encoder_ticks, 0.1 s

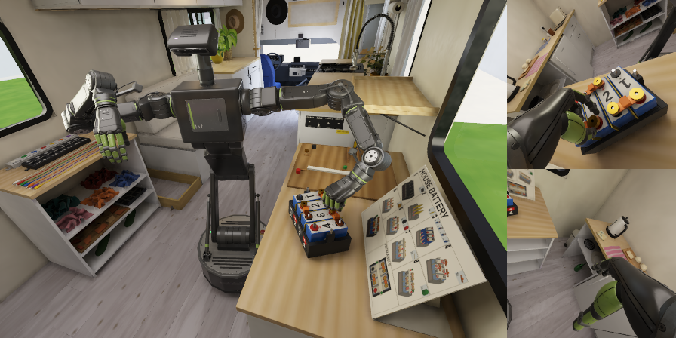R joints 86 63 -46 129 -92 95 -139, 380 -209 382, 0 -1 -100, 92 39 0, 96, tips 15 -12 123, 21 106 124, 4 106 125, -13 107 122, -28 104 102. L joints -53 104 24 75 148 -68 -104, 387 487 135, -1 0 -100, -22 97 0, 7, tips 5 -31 124, 27 -62 125, 7 -44 69, -10 -40 62, -21 -40 56. Torso joints 458. Base. Camera 1005 282 726, -82 -10 -56, -7 100 -7
3024,2759,1520,3515,1004,3130,464,96,15,-12,123,21,106,124,4,106,125,-13,107,122,-28,104,102,1443,3235,2324,2897,3729,1271,866,7,5,-31,124,27,-62,125,7,-44,69,-10,-40,62,-21,-40,56,458,0,0,2048

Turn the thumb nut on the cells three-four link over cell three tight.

3025,2760,1520,3516,1004,3130,465,96,15,-12,123,21,106,124,4,106,125,-13,107,122,-28,104,102,1445,3234,2324,2900,3727,1270,867,12,8,-27,124,22,-67,125,7,-45,68,-10,-40,62,-21,-40,56,458,0,0,2047
